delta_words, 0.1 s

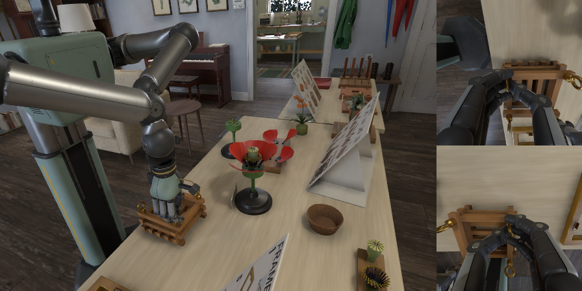R -159 497 529, 0 100 1, -39 1 -92, 0, tips 0 -5 144, 23 1 145, 0 9 147, -23 1 145. L -209 497 692, -1 100 1, 83 1 -56, 0, tips 0 6 144, 23 -2 145, 0 -8 147, -23 0 145. Base. Camera 607, -3 48 88, 100 7 0

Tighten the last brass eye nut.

R right 2 near 2 cw 29 open 1t500507497i500499499m500494498r500499500 L down 1 near 2 cw 25t500491496i500501500m500508497r500502499 B500500500
